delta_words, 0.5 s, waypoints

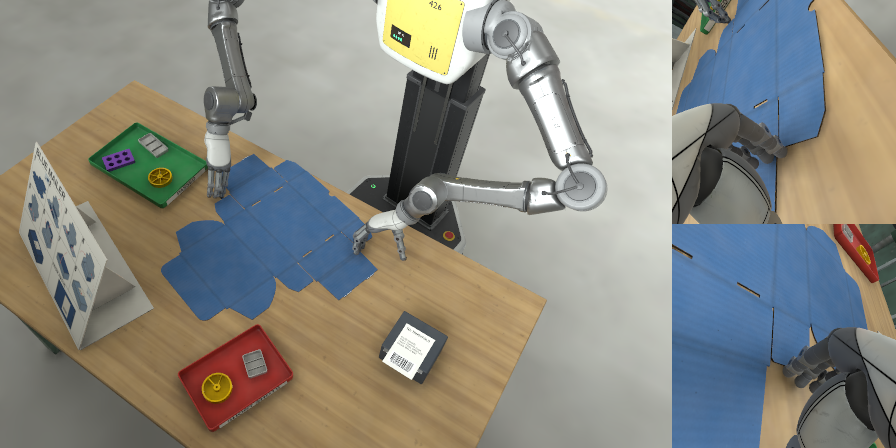R -302 1228 1060, -31 95 7, 20 14 -97, 104, tips 9 -10 133, 25 113 134, 6 112 136, -11 113 131. L 171 1227 813, 4 95 -32, 94 -14 -30, 104, tips 9 10 133, 25 -107 136, 7 -112 135, -11 -113 131. Base. Camera 2052, 3 81 59, 100 -4 0

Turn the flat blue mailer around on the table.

R left 4 up 4 tipaway 0t500500500i500498501m500500500r500500500 L up 4 away 4 cw 1 close 2t500500500i501504501m500500500 B500500500
